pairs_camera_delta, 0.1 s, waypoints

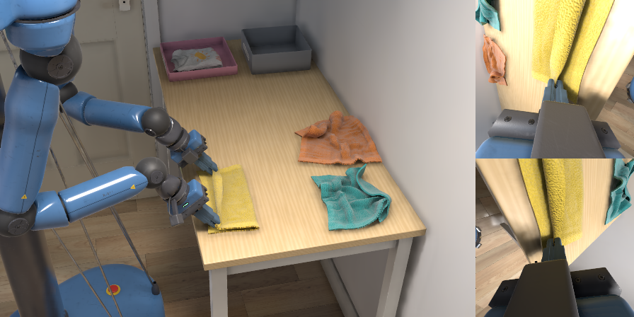R -62 156 1577, 64 55 54, 75 -59 -28, 3. L -74 27 1752, 63 55 54, -76 59 28, 5. Base. Camera 1093, 0 -80 -60

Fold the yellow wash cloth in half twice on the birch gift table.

R: position x=+1 y=+0 z=-1 rotation rx=-0.2 ry=-0.2 rz=+0.4 grip=+2 | L: position x=+0 y=+0 z=+0 rotation rx=-0.1 ry=-0.4 rz=+0.4 grip=+1 | base forward=+0 left=+0 turn_left=+0.0
